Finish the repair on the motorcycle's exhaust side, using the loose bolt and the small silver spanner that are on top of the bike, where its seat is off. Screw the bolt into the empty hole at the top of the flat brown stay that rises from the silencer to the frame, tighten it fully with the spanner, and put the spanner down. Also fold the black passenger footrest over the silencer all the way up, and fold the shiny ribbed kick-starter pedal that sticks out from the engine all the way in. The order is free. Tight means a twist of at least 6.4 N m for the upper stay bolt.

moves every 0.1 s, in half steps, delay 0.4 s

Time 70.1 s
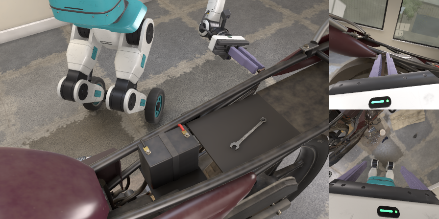C546 R392578467500600500405500531128e346525525 L565645431545500411420457459017e548579524

L500500500451500599500e501518533
L500500500451498599500
L500500500450500600500
L500502500451500599500
L500500500449500598500
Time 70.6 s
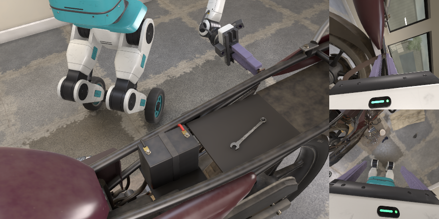C546 R392578467500600500405500531128e346525525 L565645431545500411493400496017e549582529

L500500500449500598500
L500500500451500599500
Re499500502 L499500502453500593500e491532540
L499500502471500557500
L500500500489500519500
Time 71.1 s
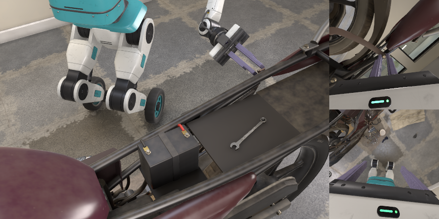C546 R392578467500600500405500531128e346525525 L565645431546500411573443538017e549588538

hold
hold
L500500500500500500483
hold
hold
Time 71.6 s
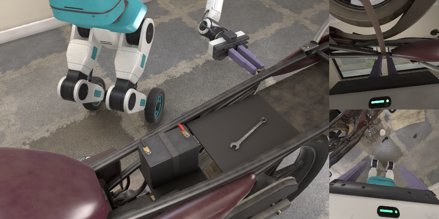C546 R392578467500600500405500531128e346525525 L565645432546500411589500546017e547594545

hold
L500500500505500493500
L500500500523500458500
L500500500540502422500
L501500498549502406500
L500500500551500402500
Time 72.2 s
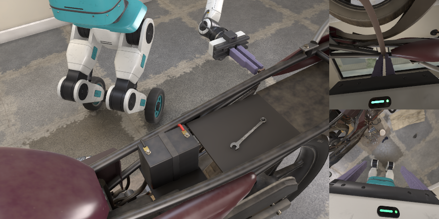C546 R392578467500600500405500531128e346525525 L565645432546500411589500546009e547594545

L500498500549500401500
L500498500549500401500
L500498500552500400500
L500498500552500400500e500486480
L500498500549502401500
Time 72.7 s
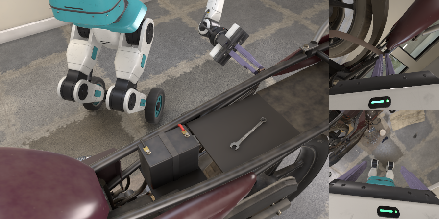C546 R392578467500600500405500531128e346525525 L565645431546501411558424529009e549587537

L500498500549502401500
L500498500549500401500
L500496500549500401500
L501496498551502402500
L501496498549502401500
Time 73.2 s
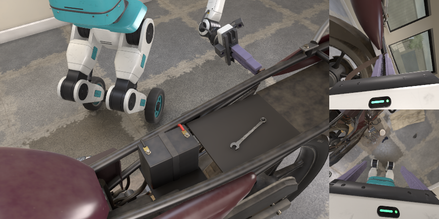C546 R392578467500600500405500531128e346525525 L565645431546501411480403489009e549582530

L500496500550502400500
L501496498550502400500e498494488
L501496498549502401500
L501496498549502401500
L501496498549502401500
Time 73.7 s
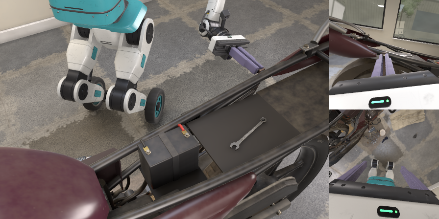C546 R392578467500600500405500531128e346525525 L565646431546501411413482455009e548578523

L499496497544502408510
L499496497527500442508
L499496497510500478500
hold
hold
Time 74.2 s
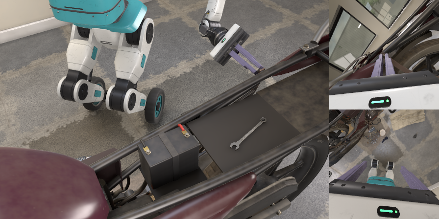C546 R392578467500600500405500531128e346525525 L565646431546501411441575471009e548576519

hold
L499502502497500507500
L499502502480500541500
L500502500460500578500
L500500500450500596500e504508521
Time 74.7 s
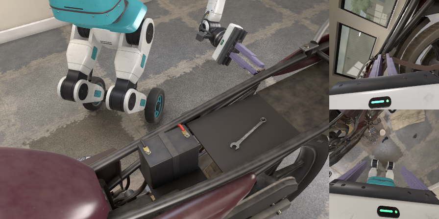C546 R392578467500600500405500531128e346525525 L565645431546500411456587477017e547576517

L500500500449500598500
L500500500451500599500
L500500500451500599500
L500500500448500600500
L500500500448500600500
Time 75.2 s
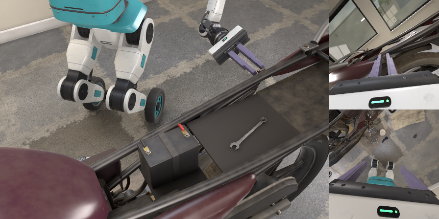C546 R392578467500600500405500531128e346525525 L565645431546500411418538458017e548577520

L500500500449498598500e503514523
L499500502451498599500
L500500500451500599500
L500500500449500598500
L502500501449500598500
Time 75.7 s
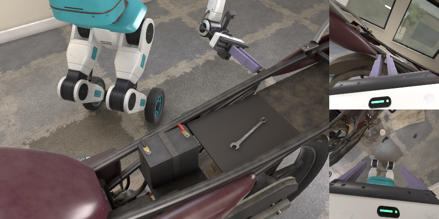C546 R392578467500600500405500531128e346525525 L565645431545500411429439464017e548579524

L502500501449500598500e501516529
L500500500450500600500
L498500499450500600500
L500500500451500599500e496526533
L500500500451500599500
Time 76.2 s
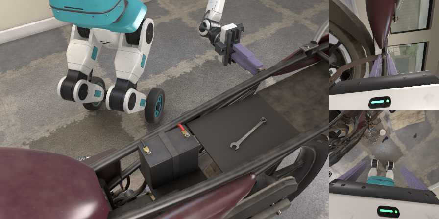C546 R392578467500600500405500531128e346525525 L565645431546500411511401506017e549583530

L500500500449500598500
L500502500454500591500
L500500500471500557500
hold
L500500500498500504500
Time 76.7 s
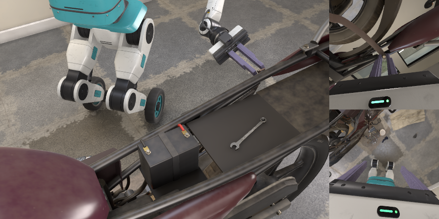C546 R392578467500600500405500531128e346525525 L565645431546500411582462542017e548589539

hold
hold
L500500500501500498483
hold
hold
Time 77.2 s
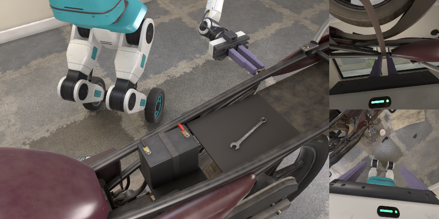C546 R392578467500600500405500531128e346525525 L565645431546500411589501546017e547593544

hold
L500500500505500493500
L500500500522500459500
L500500500540500422500
L500500500548502405500
L500500500551502402500
